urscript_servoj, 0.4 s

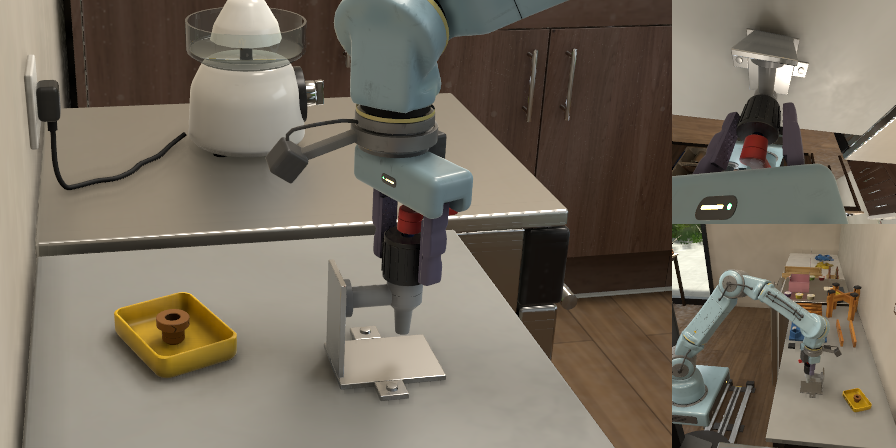R joints -20 33 -36 89 0 76 116, 594 -28 102, 0 1 -100, 38 -93 -1, 50. Torso joints 417. Camera 820 789 495, -20 -89 -41, -98 20 3
servoj([-0.3508, 0.5776, -0.6218, 1.5563, -0.0056, 1.3276, 2.0276])
rq_move(79)
set_torso([0.417])

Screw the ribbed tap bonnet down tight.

servoj([-0.2148, 0.5682, -0.3729, 1.4929, -0.1488, 1.3274, 1.2836])
